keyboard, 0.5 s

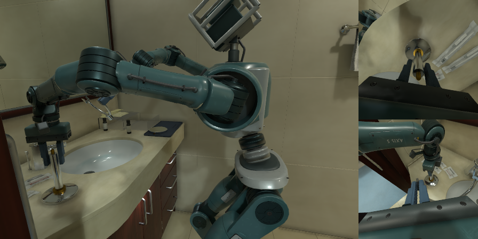R -249 98 649, -56 61 -56, -71 0 71, 7. L -406 281 591, -1 100 0, -97 -1 -23, 32. Base. Camera 406, 0 25 97, 100 2 0

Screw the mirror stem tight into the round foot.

R> x7 L> w1 e44 x32
